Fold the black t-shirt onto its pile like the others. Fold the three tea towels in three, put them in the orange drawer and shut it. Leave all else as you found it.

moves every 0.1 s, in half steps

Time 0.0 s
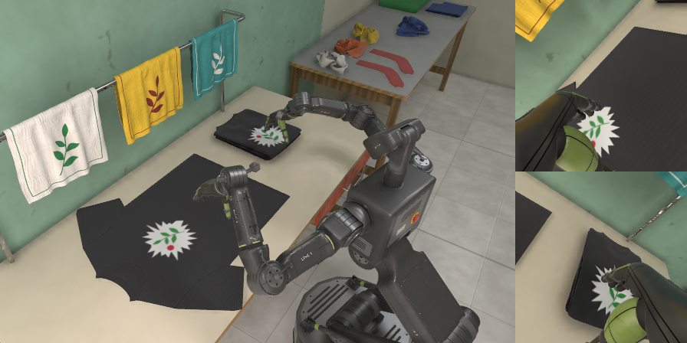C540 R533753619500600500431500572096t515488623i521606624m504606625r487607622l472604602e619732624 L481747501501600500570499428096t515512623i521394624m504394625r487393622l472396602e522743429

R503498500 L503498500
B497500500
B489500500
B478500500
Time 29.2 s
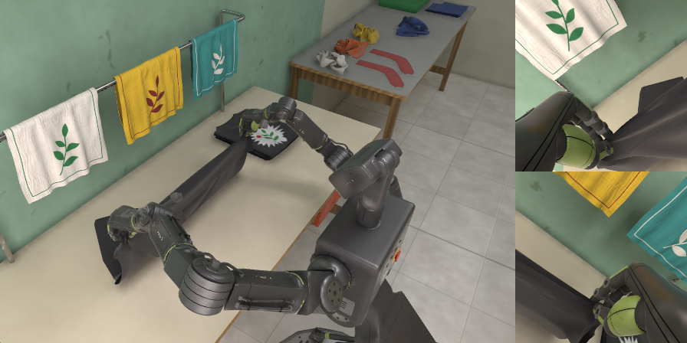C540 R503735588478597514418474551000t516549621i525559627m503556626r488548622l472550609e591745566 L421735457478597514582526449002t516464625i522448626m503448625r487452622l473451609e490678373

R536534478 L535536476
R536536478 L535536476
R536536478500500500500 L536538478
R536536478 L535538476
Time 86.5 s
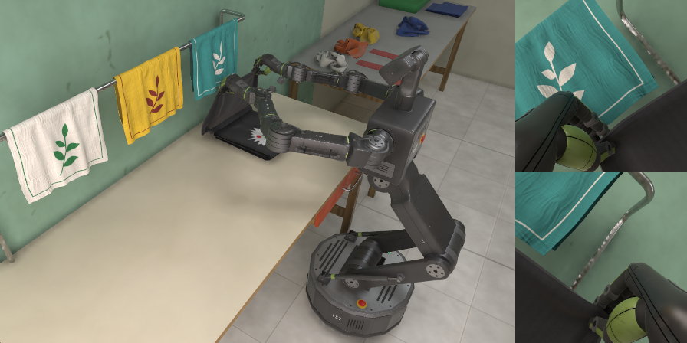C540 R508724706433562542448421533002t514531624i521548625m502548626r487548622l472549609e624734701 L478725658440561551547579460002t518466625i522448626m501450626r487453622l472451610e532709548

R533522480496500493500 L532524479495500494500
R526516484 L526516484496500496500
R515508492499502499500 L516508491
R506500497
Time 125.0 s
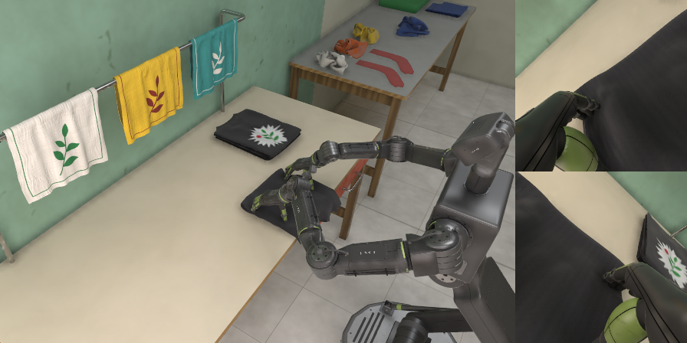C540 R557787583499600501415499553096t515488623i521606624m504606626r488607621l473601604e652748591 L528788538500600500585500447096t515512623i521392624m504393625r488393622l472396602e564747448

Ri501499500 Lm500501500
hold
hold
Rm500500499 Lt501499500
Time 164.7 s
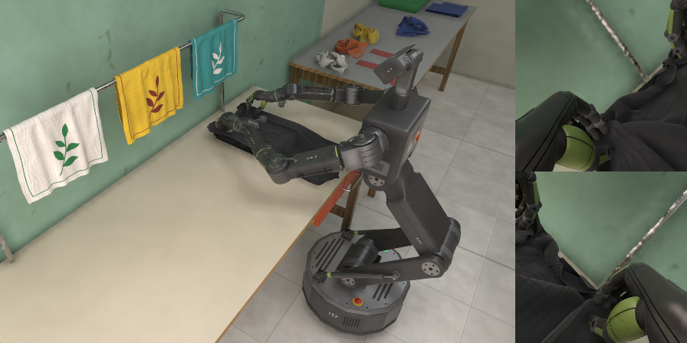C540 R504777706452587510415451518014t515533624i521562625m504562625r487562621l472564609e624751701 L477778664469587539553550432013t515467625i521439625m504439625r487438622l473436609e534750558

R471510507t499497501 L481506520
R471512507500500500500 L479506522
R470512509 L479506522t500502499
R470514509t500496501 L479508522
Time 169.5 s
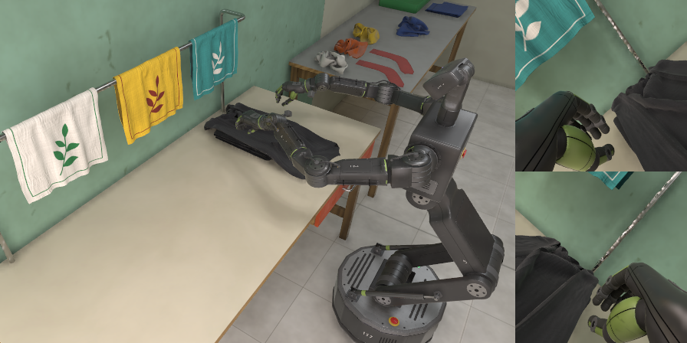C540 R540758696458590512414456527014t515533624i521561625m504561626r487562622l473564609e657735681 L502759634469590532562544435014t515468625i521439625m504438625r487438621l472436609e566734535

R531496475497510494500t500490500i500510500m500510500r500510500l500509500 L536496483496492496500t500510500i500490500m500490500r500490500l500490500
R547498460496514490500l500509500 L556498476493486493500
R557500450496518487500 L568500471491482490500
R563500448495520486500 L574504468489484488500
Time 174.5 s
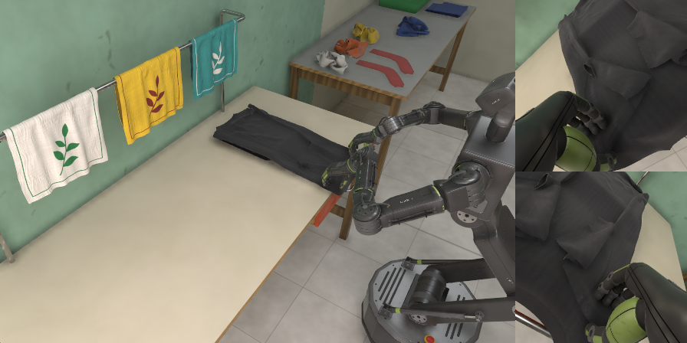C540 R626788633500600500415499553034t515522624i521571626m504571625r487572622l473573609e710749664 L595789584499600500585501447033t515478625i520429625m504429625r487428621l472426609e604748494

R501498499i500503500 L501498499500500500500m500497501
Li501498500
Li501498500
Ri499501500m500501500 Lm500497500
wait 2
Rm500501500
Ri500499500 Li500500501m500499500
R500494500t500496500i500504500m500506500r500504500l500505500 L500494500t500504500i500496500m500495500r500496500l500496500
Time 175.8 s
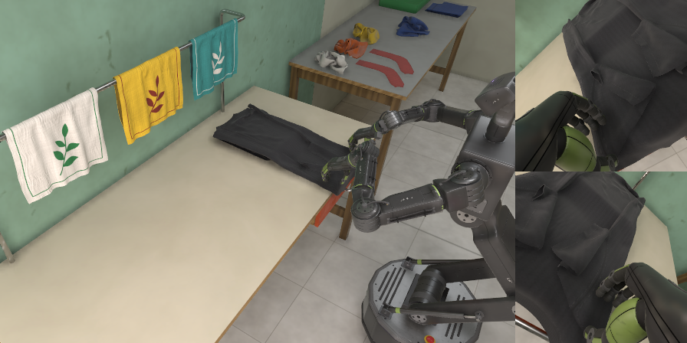C540 R625780634500600500415500553044t515518624i521576625m504578625r487575622l473578609e708746665 L594781584500600500585501447044t515481625i521423625m504423625r487424621l472422609e603744495

R483428511503484500500 L485430511497514503500i500502500
R477438516506478500500 L477436513497522506500
R474450519507474502500 L474448516497526506500
R474460519507470502500 L472460517498528507500
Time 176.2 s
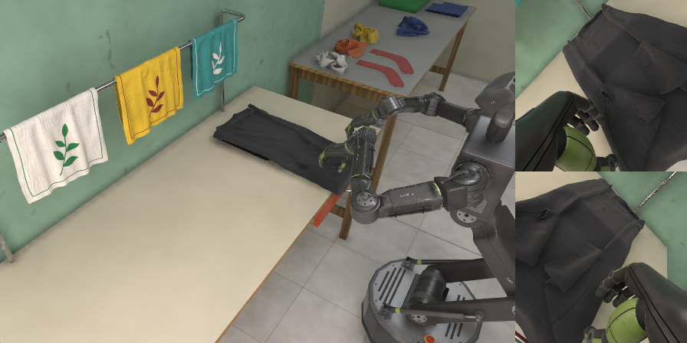C540 R620767637500600504408498539043t515518624i521575625m504575625r487576622l473578609e706739666 L589768587496600498576502435042t515481625i521425625m504424625r487424621l472422609e600737497

R475472520507470502500 L474470516500530508500
R477478519508472503500e501482504 L472476514500530508500e496480496
R475482517508472503500e501484504 L472482514500530508500
R475486517507472505500 L474486513500528508500
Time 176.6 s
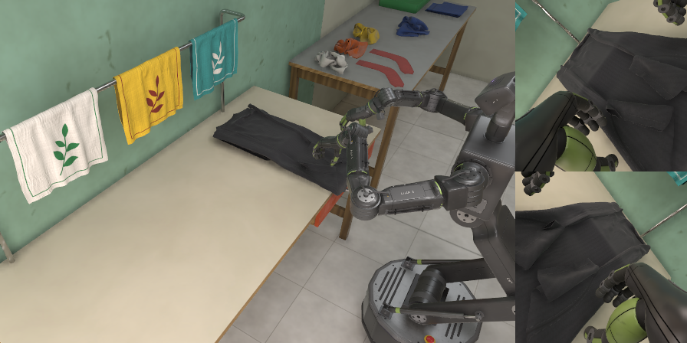C540 R614762642497599510402495518043t515518624i521575625m504575625r487576622l473578609e706735667 L583763591490599499559505419042t515481625i521425625m504424625r487424621l472422609e600733497

R475492517507470505500 L474490516501528510500
R479494516507474505500 L477492513502526509500
R485494513504480504500 L481496509503522506500
R490496509503486503500 L488498505501514504500
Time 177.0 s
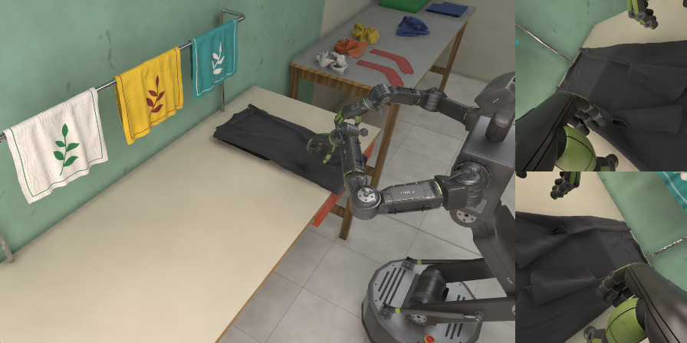C540 R609760645492599513400492498043t515518624i521575625m504575625r487576622l473578609e706735668 L577762594484599502541509409042t515481625i521425625m504424625r487424621l472422609e600733497

L496498501
hold
L501498499500500500500
hold
L503498500
hold
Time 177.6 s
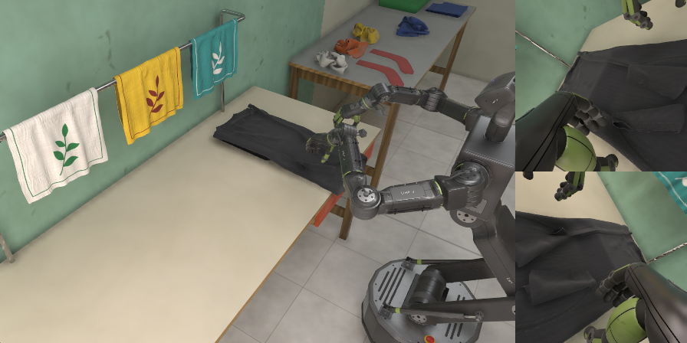C540 R609761646491599513400492495043t515518624i521575625m504575625r487576622l473578609e706735668 L576762595484599503539509408042t515481625i521425625m504424625r487424621l472422609e600733497

hold
R500498500
L503498500
R501498499
hold
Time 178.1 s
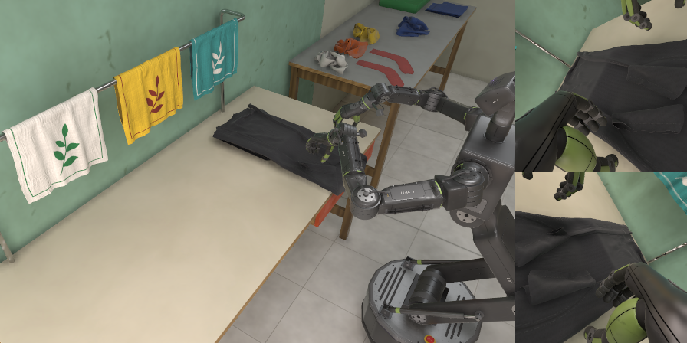C540 R608761646491599513400492495043t515518624i521575625m504575625r487576622l473578609e706735668 L576762595484599503539509408042t515481625i521425625m504424625r487424621l472422609e600733497

hold
hold
B503500500
B510500500
L499500501 B519500500
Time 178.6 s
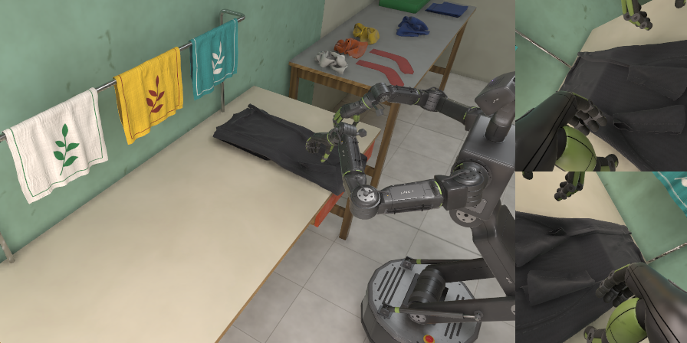C540 R608760647491599513401491495043t515518624i521575625m504575625r487576622l473578609e704735668 L576761595483599503539509408042t515481625i521425625m504424625r487424621l472422609e598733498

B527500500
B535500499
B541500499
B546500499
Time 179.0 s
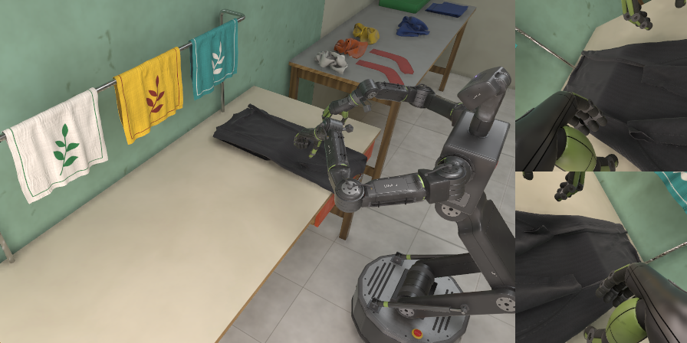C540 R595761655491599513400491495043t515518624i521575625m504575625r487576622l473578609e692735676 L563762604484599503539509408042t515481625i521425625m504424625r487424621l472422609e586733506

B551500500
B553500500
B556500499
B556500499
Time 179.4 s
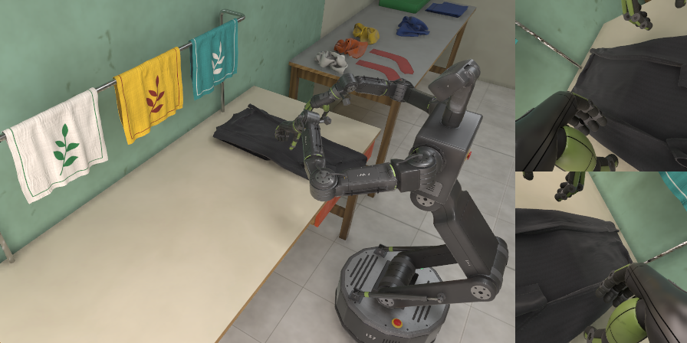C540 R575761667491599513400492495043t515518624i521575625m504575625r487576622l473578609e672735689 L543762617484599503539509408042t515481625i521425625m504424625r487424621l472422609e566733519

B556500499
B554500500
L503496497 B551500499
B546500499
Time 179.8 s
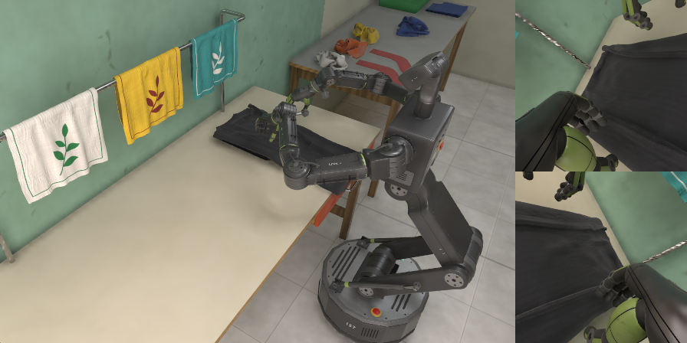C540 R555761681491599513400492496043t515518624i521575625m504575625r487576622l473578609e653735701 L522762630484599503538509408042t515481625i521425625m504424625r487424621l472422609e545733531

B541500499
B535500500
B528500500
B519500500
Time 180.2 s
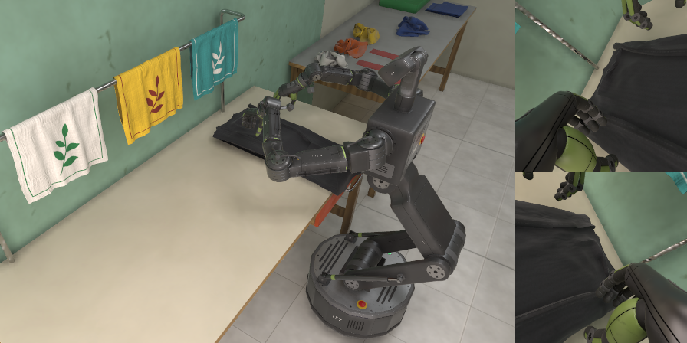C540 R541761689491599513400492496043t515518624i521575625m504575625r487576622l473578609e639735710 L509762638484599503538509408042t515481625i521425625m504424625r487424621l472422609e532733540

B511500500
hold
hold
hold
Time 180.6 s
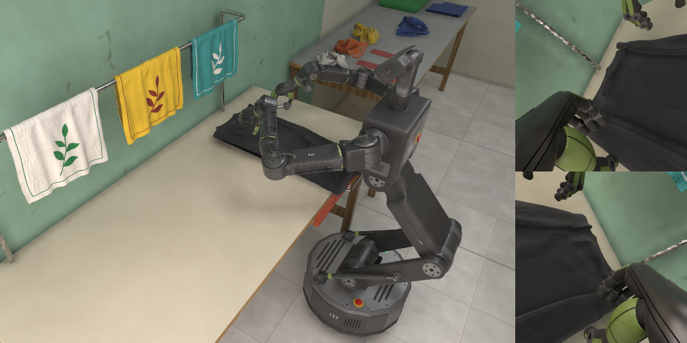C540 R540760690491599513400491496043t515518624i521575625m504575625r487576622l473578609e637735712 L507761640484599503538509408042t515481625i521425625m504424625r487424621l472422609e530733541

hold
hold
R494502503500494500500 L497502503500506500500
R491504502503486500500 L494504505499514501500
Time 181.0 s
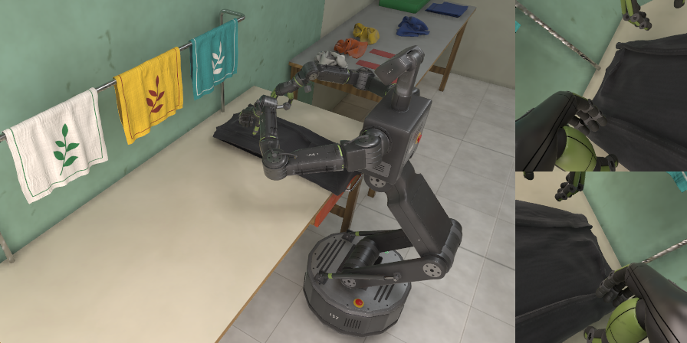C540 R539761691491599513401492494043t515518624i521575625m504575625r487576622l473578609e637735711 L507762640484599503537509407042t515481625i521425625m504424625r487424621l472422609e530733542

R486506505504478499500 L491506508497522503500
R480510508504470499500 L490510512497528503500
R477512507504468499500 L488512514497530503500
R477514507504468499500 L488512514496532504500
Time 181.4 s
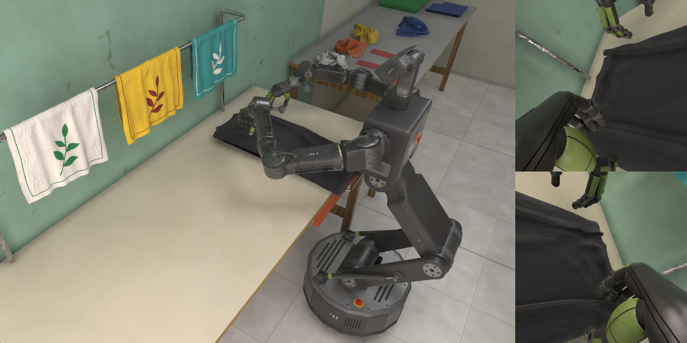C540 R535763692489598514404493474043t515518624i521575625m504575625r487576622l473578609e634735710 L504765643483598504518507402042t515481625i521425625m504424625r487424621l472422609e530734544

R477512507504470499500 L487512512497532506500
R478512509504470499500 L487512512498532504500
R478512509506468500500 L490512512498530504500
R478512509504468502500 L488510514498530504500
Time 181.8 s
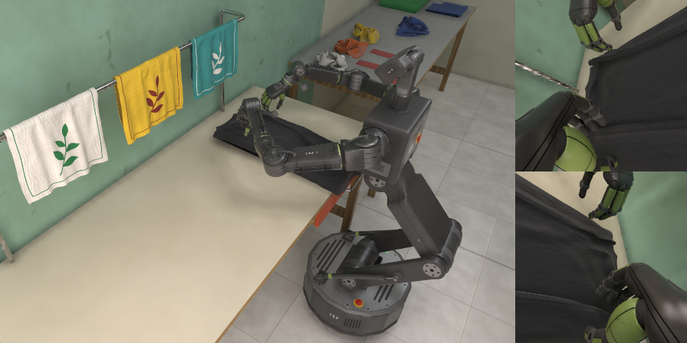C540 R529767695487598515413496452043t515518624i521575625m504575625r487576622l473578609e629736707 L501768646481598506494505400042t515481625i521425625m504424625r487424621l472422609e530735549

R478512509504468502500 L487512512497532506500
R478512509506468500500 L487512512497532506500
R476510509506468500500 L487512512500530506500
R477510507506470500500 L488512511500530506500
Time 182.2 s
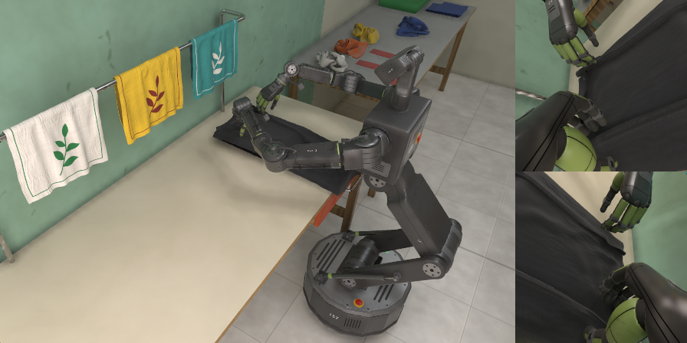C540 R523770697483598515427498432043t515518624i521575625m504575625r487576622l473578609e621736702 L497771649479597509470503405042t515481625i521425625m504424625r487424621l472422609e531736556

R478512509507468502500 L488512511498532507500
R478512509506470503500 L488510514497530506500
R484508506504476502500 L491508511498524504500
R490506504503482500500 L494506505500518503500
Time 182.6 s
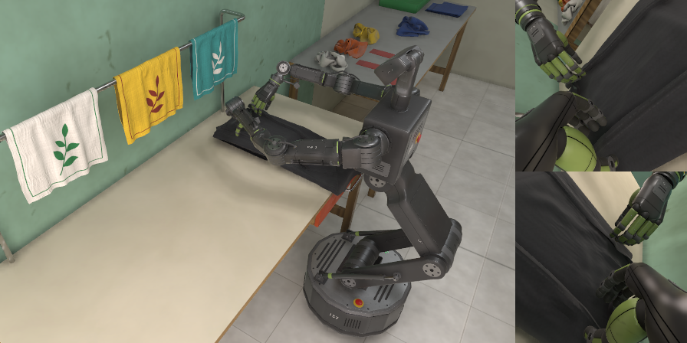C540 R518773699479597514443500418043t515518624i521575625m504575625r487576622l473578609e611733695 L495774652479597513450500413042t515481625i521425625m504424625r487424621l472422609e532735565

R496502501501490501500 L499500501
L501498499501502501500
hold
hold
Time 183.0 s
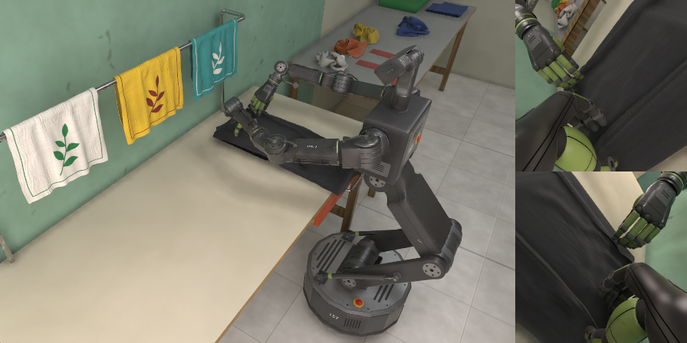C540 R517773699478597513447500415043t515518624i521575625m504575625r487576622l473578609e609732692 L494774652478597514447500415042t515481625i521425625m504424625r487424621l472422609e532735567

hold
hold
R506498497
hold
hold
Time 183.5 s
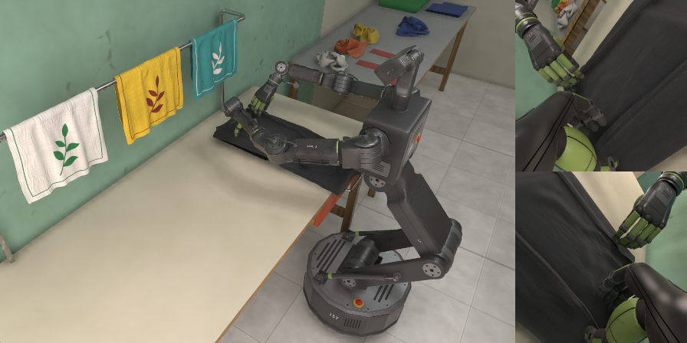C540 R518773699478597513447500415043t515518624i521575625m504575625r487576622l473578609e609732693 L494774652478597514447500415042t515481625i521425625m504424625r487424621l472422609e532735567

hold
R503500497 L501500499
R503504497 L503504500
R503508497 L504510502
R501512499 L506512503
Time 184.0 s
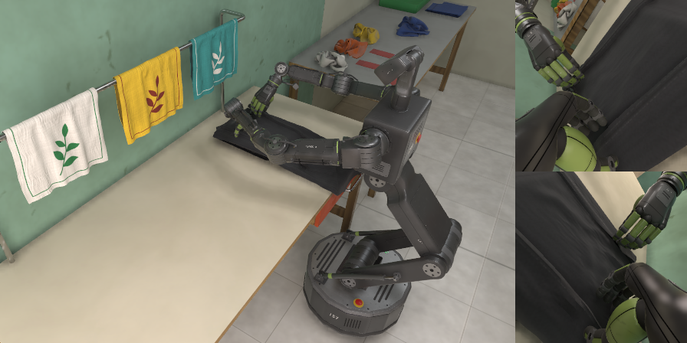C540 R517775699478597514447500415043t515518624i521575625m504575625r487576622l473578609e609733693 L494776653478597514447500415042t515481625i521425625m504424625r487424621l472422609e533735567

R503514497 L506514503
R503512497 L506514503
R503510497 L506510503
R503506497 L504504502
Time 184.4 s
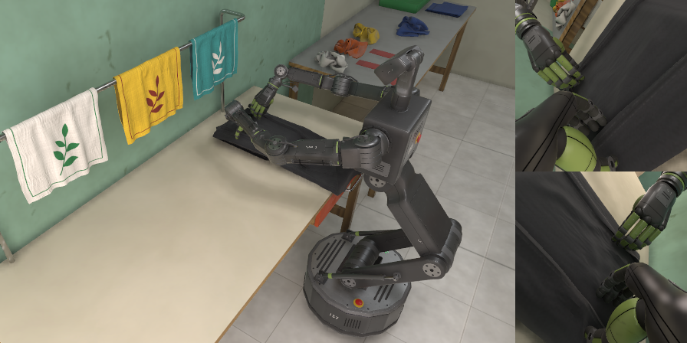C540 R517778699478597513447500415043t515518624i521575625m504575625r487576622l473578609e609734692 L495779654478597514447500415042t515481625i521425625m504424625r487424621l472422609e533737568

R503502497 L503502500
hold
Rt501500500i501500500
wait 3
Rt501504500i500497500m500496500r500496500l500498500 Lt501496500i500504500m500504500r500503500l501503500
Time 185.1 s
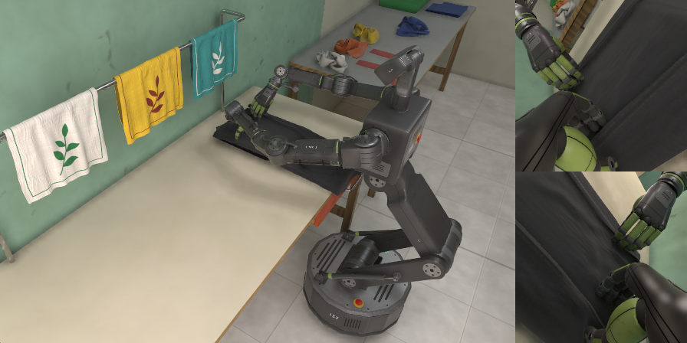C540 R517778699478597514447500415042t515518624i521575625m504575625r487575622l473578609e609734692 L495780654478597514447500415042t515482625i521425625m504424625r487424621l472422609e533737568

Rt501505500i500495500m500495500r500495500l500496500 Lt500494500i500505500m500505500r500505500l501505500
Rm500495500r500495500 Li500505500m500505500
Rt500505500i500495500m500495500r500495500l500496500 Lt500495500i500505500m500505500r500505500l500504500
Rt500505500i500495500m500495500r500495500l500496500 Lt500495500i500505500m500505500r500505500l500504500
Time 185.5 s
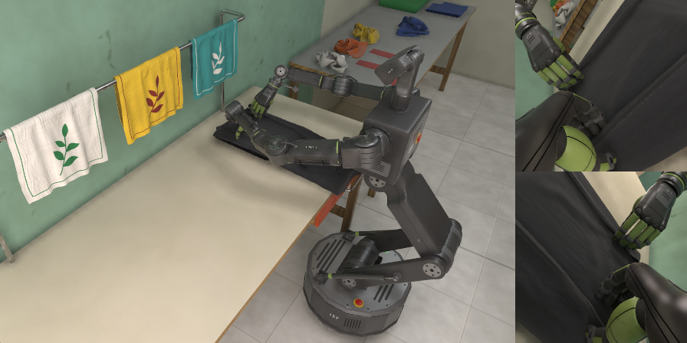C540 R517778699478597514447500415035t514520625i521570626m504569625r487569622l473573609e609734692 L495779654478597514447500415031t515476625i521431626m504431625r487430621l473428609e533737568

Rt501506500i500495500m500495500r500495500l500496500 Lt500494500i500506500m500505500l500504500
Rt501506500i500494500m500495500r500495500l500496500 Lt500494500i500506500m500505500r500505500l500505500
Rt501507500i500494500m500495500r500495500l500495500 Lt500494500i500506500m500505500r500504500l500505500
Rt501507500i500494500m500495500r500495500l500495500 Lt500494500i500506500m500505500r500505500l500505500
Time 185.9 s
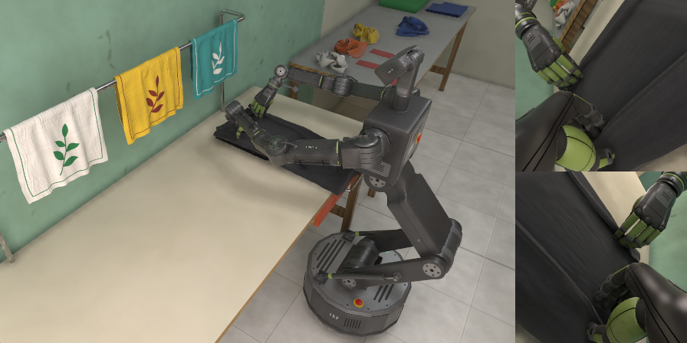C540 R517778699478597514447500415025t514524625i521565626m504562625r487563622l472568609e609734692 L495779654478597514447500415018t515471625i521438626m504437625r487436621l473434609e533737568

Rt501508500i500493500m500495500r500495500l500495500 Lt500493500i500506500m500505500r500505500l500505500
Rt501508499i500493499m500495500r500495500l500494500 Lt501493499i500507499m500505500r500505500l500505500
Rt501509499i500492499m500495500r500495500l500494500 Lt501493499i500507499m500505500r500505500l500505500
Rt501508499i500493499m500495500r500495500l500494500 Lt501493499i500506500m500505500r500505500l500505500
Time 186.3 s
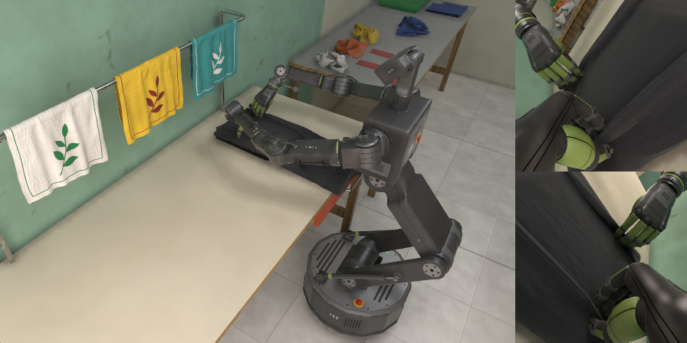C540 R517778699478597514447500415012t514531625i521558626m504557626r487556622l472561610e609734692 L495779654478597514447500415005t515464625i521445625m504443626r487442621l472440609e533737568

Rt501507500i500494500m500494500r500494500l500494500 Li500505500m500505500r500505500l500505500
Rt501507500i500494500m500494500r500494500l500494500 Lt500494500i499506500m500506500r500505500l500506500
Rt501507499i500493499m500494499r500494500l500494500 Li499507498m500506499r500505500l500506500
Rt501508499i499491498m500494499r500495500l500494500 Lt500497499m500507499r500505500l500506500
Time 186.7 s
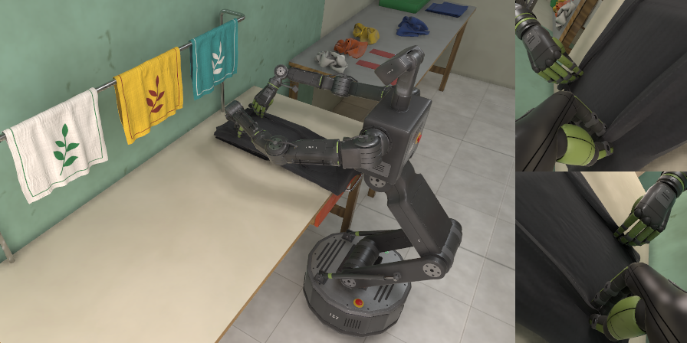C540 R517778698478597514447500415001t514536625i522553626m504550626r487549622l472553610e609734692 L495779654478597514447500415002t515465626i521449626m504447626r487448622l472447610e533737568

Rt501508499l501495500 Lt501489497i500506498m500504498r500505500l500505500
Rt501506499 Lt503474490i499512495m501507496
Rt502515495i499491497m501495498 Lt505460482i498519491m501510494
Rt504529487i498483493m501491495 Lt506456477i497522489m501512493
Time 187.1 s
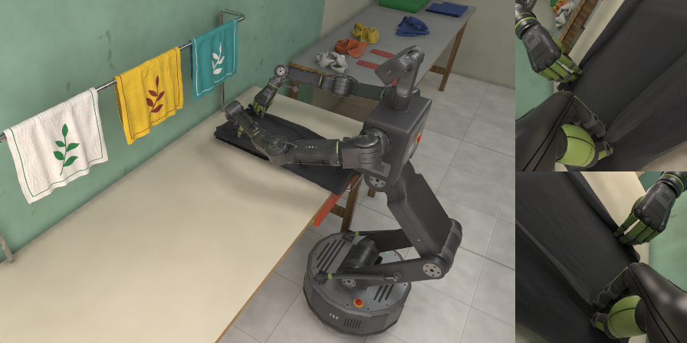C540 R517778698478597513447500415000t515537625i521551626m504549626r487547622l473549610e609734692 L495779654478597514447500415000t515464626i521449626m504448626r487452622l472451610e533737568

Rt506541478i497477489m501487493
hold
hold
Rm500488493
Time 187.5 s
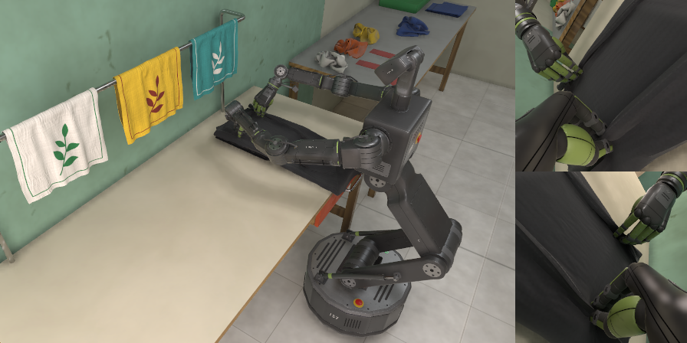C540 R517778698478597514447500415000t515539625i522550626m506549626r487547622l473549610e609734692 L495779654478597514447500415000t515462625i522448626m502449625r487453622l472451610e533737568

Ri496477489m500487493
Lt505458478i497525488
Rt505540478 Lm503510495
Rt505540479
Rm503490494
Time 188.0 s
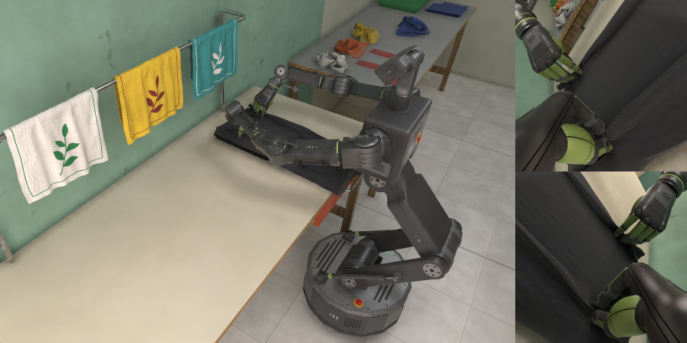C540 R517778698478597513447500415000t515540625i522551626m503547626r487547622l473549610e609734692 L495779654478597514447500415000t516461625i521447626m502450625r487453622l472451610e533737568

hold
Ri496476488
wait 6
R501498499 L503496500
R502494496 L504492502
R499488493 L504486502
R499484493 L506480503
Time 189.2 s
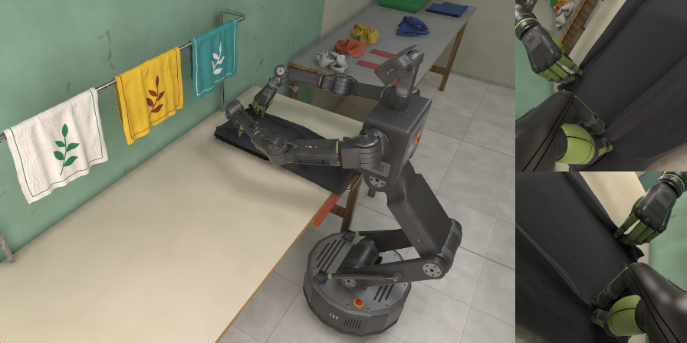C540 R517777698478597514447500415000t515540625i522551626m503547626r487547622l473549610e609734692 L495778654478597514447500415000t516461625i521447626m502451625r487453622l472451610e533737568

R499480493 L506478503
R499480493 L506480503
R499482493 L506484503
R500486494 L506488503
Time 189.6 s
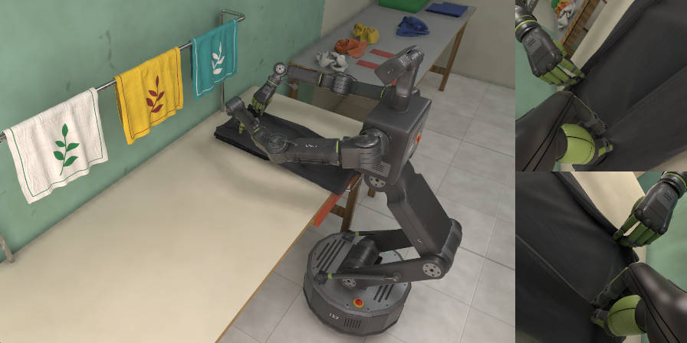C540 R516774697478597514447500415000t515540625i522551626m503547626r487547622l473549610e608732691 L496775655478597514447500415000t516461625i521447626m502451625r487453622l472451610e533735568

hold
hold
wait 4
Lm501492500r501493500l499494500
hold
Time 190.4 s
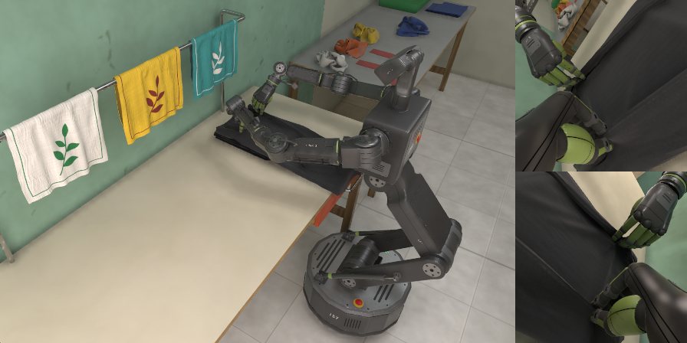C540 R516773697478597514447500415000t515540625i522551626m503547626r487547622l473549610e608732691 L496774655478597514447500415000t515459625i522446627m503446625r488450621l472449609e533735569

Lm502492500r501493500l499494500
Lm501492499r501493500l500492500
Lm501492499r500493499l500491500
Lm500492499r500493499l500490501
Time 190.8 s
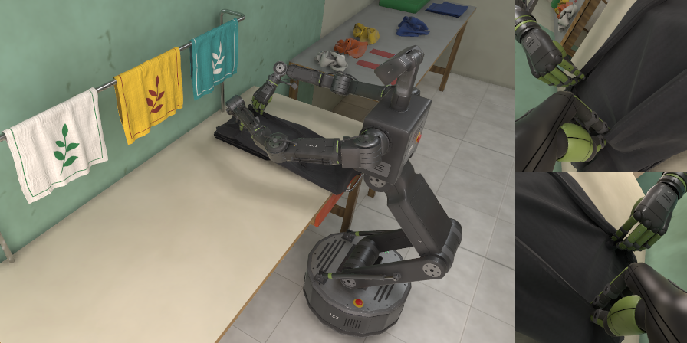C540 R516773697478597514447500415000t515540625i522551626m503547626r487547622l473549610e608732691 L496774655478597514447500415000t509450621i522446627m504434625r488440621l471439609e533735569

Lm500490500r499491500l500489500
Lm500494500r499490501l501489500
Lr499489501l501490499
hold
